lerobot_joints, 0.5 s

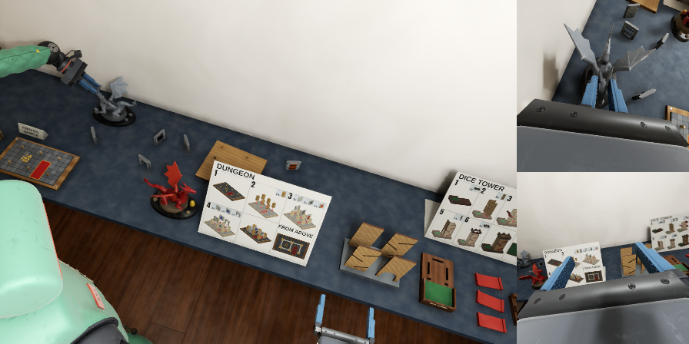R joints -16 46 42 136 -92 47 -17, 560 -482 1221, 87 49 -7, 49 -87 4, 110. L joints 61 89 -81 77 -34 61 -92, 651 795 948, 42 -61 -67, -83 -56 -1, 19. Torso joints 721. Base. Camera 100 -441 2187, 49 32 -81, 68 -72 13
{"right_j1.pos": -16.0, "right_j2.pos": 45.8, "right_j3.pos": 42.0, "right_j4.pos": 136.1, "right_j5.pos": -92.2, "right_j6.pos": 47.1, "right_j7.pos": -17.2, "right_grip.pos": 100, "left_j1.pos": 61.2, "left_j2.pos": 89.2, "left_j3.pos": -81.4, "left_j4.pos": 77.2, "left_j5.pos": -33.5, "left_j6.pos": 61.0, "left_j7.pos": -92.2, "left_grip.pos": 18, "t1.pos": 720.7, "forward.pos": 0.0, "left.pos": 0.0, "turn_left.pos": 0.0}

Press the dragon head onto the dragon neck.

{"right_j1.pos": -16.0, "right_j2.pos": 45.8, "right_j3.pos": 42.2, "right_j4.pos": 136.1, "right_j5.pos": -92.1, "right_j6.pos": 47.2, "right_j7.pos": -17.1, "right_grip.pos": 100, "left_j1.pos": 61.6, "left_j2.pos": 89.8, "left_j3.pos": -80.6, "left_j4.pos": 78.4, "left_j5.pos": -35.8, "left_j6.pos": 61.1, "left_j7.pos": -90.1, "left_grip.pos": 0, "t1.pos": 719.7, "forward.pos": 0.0, "left.pos": 0.0, "turn_left.pos": 0.0}
